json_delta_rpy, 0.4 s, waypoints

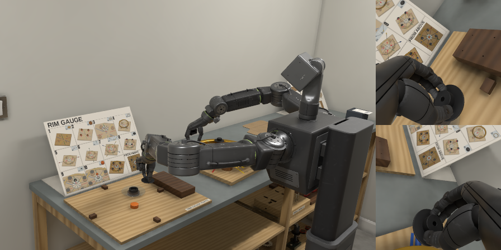R 590 -26 133, 0 0 -100, 74 67 1, 19, tips 13 23 104, 20 55 105, 5 54 105, -8 36 47, -18 35 43. L 513 322 89, 0 0 -100, -91 40 0, 18, tips 13 -24 104, 19 -55 105, 4 -54 105, -8 -35 47, -18 -35 42. Base. Camera -559 1315 787, 63 -71 -31, -73 -68 7

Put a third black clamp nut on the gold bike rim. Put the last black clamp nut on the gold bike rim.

{"right": {"position": {"x": -0.4, "y": 5.5, "z": 0.3}, "rotation": {"roll": -0.4, "pitch": 0.0, "yaw": 0.0}, "grip": 0.04, "thumb": {"thumb_x": 0.2, "thumb_y": 9.7, "thumb_z": -2.3}, "index": {"index_x": -0.6, "index_y": -4.9, "index_z": -1.2}, "middle": {"middle_x": 0.8, "middle_y": -4.7, "middle_z": -1.3}, "ring": {"ring_x": -0.3, "ring_y": -0.6, "ring_z": 0.6}, "little": {"little_x": 0.3, "little_y": 0.0, "little_z": 0.0}}, "left": {"position": {"x": -0.3, "y": 5.3, "z": -1.7}, "rotation": {"roll": -0.3, "pitch": -0.1, "yaw": 0.0}, "grip": 0.04, "thumb": {"thumb_x": 0.0, "thumb_y": -14.0, "thumb_z": -4.0}, "index": {"index_x": -0.9, "index_y": 7.8, "index_z": -2.1}, "middle": {"middle_x": 1.0, "middle_y": 5.0, "middle_z": -2.0}, "ring": {"ring_x": -0.1, "ring_y": -0.2, "ring_z": -0.1}, "little": {"little_x": 0.3, "little_y": 0.0, "little_z": -0.1}}, "base": {"forward": -1.2, "left": -14.4, "turn_left": -3.3}}
